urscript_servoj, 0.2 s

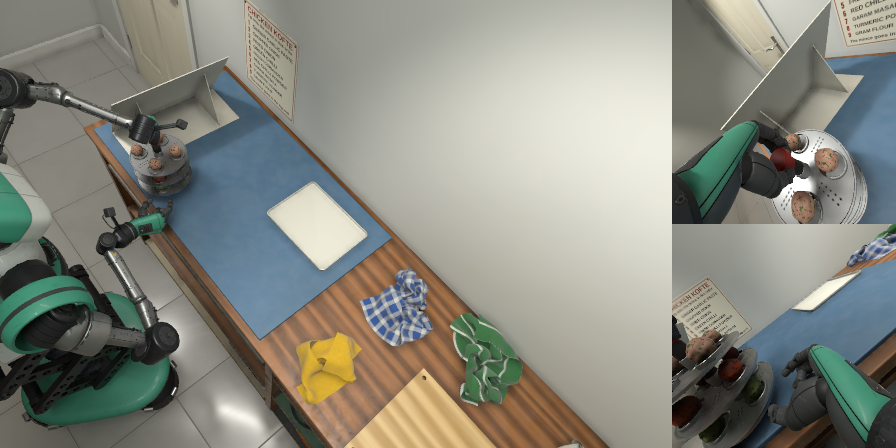R joints 43 27 -75 128 -31 -82 148, 458 62 55, 62 71 -33, 75 -66 0, 29, tips 15 16 124, 15 78 126, 6 43 74, -10 40 66, -21 39 59. L joints 144 21 -122 92 98 -103 123, 531 153 215, 1 6 -100, -37 -93 -6, 17, tips 15 -35 123, 24 -67 125, 5 -67 125, -10 -43 56, -22 -42 51. Torso joints 206. Base. Camera 226 -820 1354, 42 31 -85, 74 -65 13
servoj([0.7441, 0.4783, -1.3067, 2.2407, -0.5385, -1.4244, 2.5879]) # right
rq_move(177) # right
set_thumb([0.015, 0.016, 0.124]) # right
set_index([0.015, 0.078, 0.126]) # right
set_middle([0.006, 0.043, 0.074]) # right
set_ring([-0.010, 0.040, 0.066]) # right
set_little([-0.021, 0.039, 0.059]) # right
servoj([2.5220, 0.3703, -2.1290, 1.6127, 1.7113, -1.7895, 2.1388]) # left
rq_move(210) # left
set_thumb([0.015, -0.035, 0.123]) # left
set_index([0.024, -0.067, 0.125]) # left
set_middle([0.005, -0.067, 0.125]) # left
set_ring([-0.010, -0.043, 0.056]) # left
set_little([-0.022, -0.042, 0.051]) # left
set_torso([0.206])
set_base([0.000, 0.000, 0.0000])

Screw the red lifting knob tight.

servoj([0.7417, 0.4805, -1.3093, 2.2451, -0.5434, -1.4262, 2.5893]) # right
set_thumb([0.015, 0.017, 0.124]) # right
servoj([2.5282, 0.3587, -2.1253, 1.6056, 1.7123, -1.8085, 2.1319]) # left
rq_move(249) # left
set_thumb([0.019, -0.066, 0.107]) # left
set_index([0.021, -0.050, 0.119]) # left
set_middle([0.005, -0.050, 0.117]) # left
set_ring([-0.010, -0.043, 0.055]) # left
set_little([-0.021, -0.041, 0.052]) # left
set_base([0.000, 0.000, -0.0003])
